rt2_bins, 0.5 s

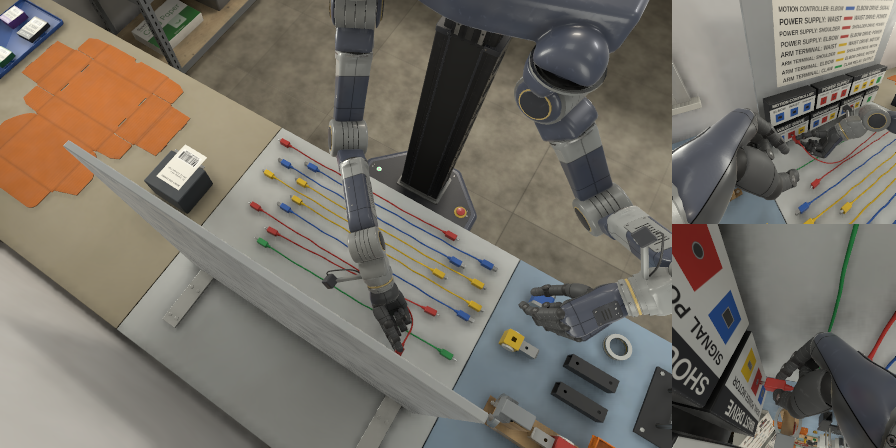R 584 208 72, 62 79 -1, -9 6 -99, 2, tips 12 35 124, 17 58 126, 6 45 63, -10 43 55, -22 42 51. L 417 365 277, -2 -62 -79, -96 24 -17, 12, tips 15 -28 124, 16 -65 125, 6 -44 74, -10 -40 66, -22 -39 60. Base. Camera 739 180 1056, -31 -23 -92, -54 84 -3

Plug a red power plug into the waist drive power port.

0 130 128 127 121 124 128 255 128 128 128 128 128 128 128 128 128 128 128 128 128 128 128 128 128 128 128 128 128 224 128 128 128 128 128 128 128 128 128 128 128 128 128 128 128 128 128 128
